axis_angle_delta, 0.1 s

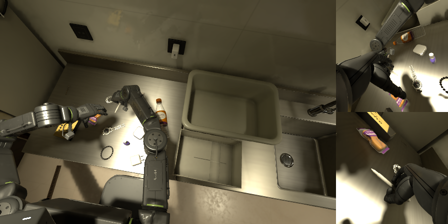R 610 100 798, 0 0 -100, 16 99 0, 9, tips 15 24 90, 15 55 91, 5 36 62, -8 33 55, -18 33 50. L 442 121 973, 0 0 -100, -76 64 0, 81, tips 13 9 104, 18 -88 104, 3 -88 106, -10 -88 102, -24 -87 87. Base. Camera 250 -205 1666, 38 2 -92, 16 -99 5

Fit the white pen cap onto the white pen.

right position: 0.0 0.0 0.0; gripper: 0.6; thumb: 0.0 0.2 0.0; index: 0.0 -0.4 0.0; middle: 0.0 0.0 0.0; ring: 0.0 0.0 0.0; little: 0.0 0.0 0.0
left rotation: 0.97 0.24 -0.03 0.1; thumb: 0.0 0.0 0.0; middle: 0.0 0.0 0.0; ring: 0.0 0.0 0.0; little: 0.0 0.0 0.0
base: 0.0 0.0 0.0
